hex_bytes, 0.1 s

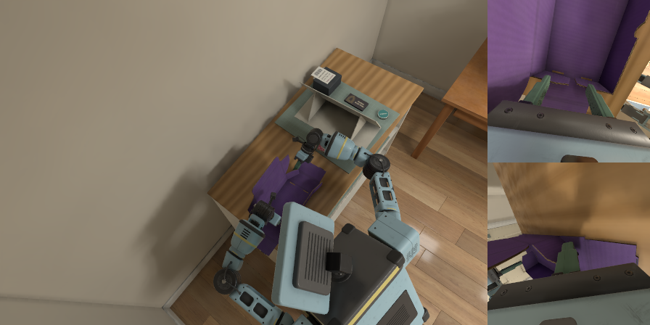R 26 1530 681, -49 73 -48, 43 68 60, 0. L -104 1482 422, 7 99 14, 81 3 -59, 69. Base. Camera 1562, -14 89 43, 99 16 0

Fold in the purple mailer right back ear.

77279D8487A789B7F2FF2800800800800800800593800800800
